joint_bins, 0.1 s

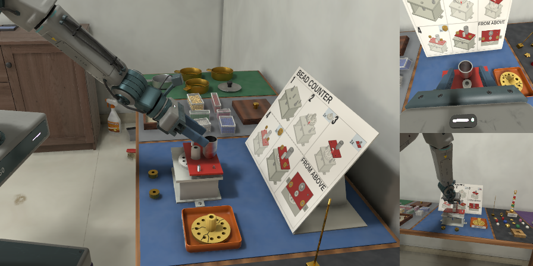R joints 30 37 35 110 22 -14 132, 715 4 154, 79 12 -61, 20 -98 6, 59. Torso joints 470. Camera 799 -837 636, -9 87 -49, 99 12 2

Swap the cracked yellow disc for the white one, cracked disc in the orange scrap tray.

122 121 116 129 116 142 109 137 128
